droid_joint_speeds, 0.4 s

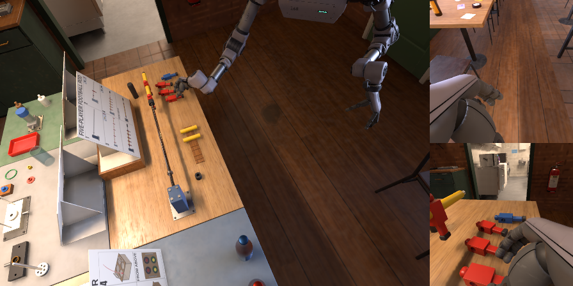R joints 9 21 77 -29 -94 150, 422 -593 901, 38 -48 -79, -79 -62 0, 39, tips 15 20 124, 23 73 125, 5 74 125, -11 40 66, -27 38 60. L joints -36 23 135 0 -74 98, 301 345 915, 29 -42 -86, -35 -88 31, 96, tips 15 12 123, 26 -105 124, 5 -106 125, -16 -106 122, -40 -102 103. Torso joints 536. Base. Camera 1223 150 1873, -47 -33 -82, -42 90 -11

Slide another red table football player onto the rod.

[0.07, -0.01, -0.24, -0.01, 0.18, 0.05, 0.59, 0.000, 0.000, 0.000, 0.000, 0.000, 0.000, 0.000, 0.000, 0.000, 0.000, 0.000, 0.000, 0.000, 0.000, 0.000, 0.00, 0.00, 0.00, 0.00, 0.00, 0.00, 0.00, 0.000, 0.000, 0.000, 0.000, 0.000, 0.000, 0.000, 0.000, 0.000, 0.000, 0.000, 0.000, 0.000, 0.000, 0.000, 0.000, 0.000, 0.000, 0.000]
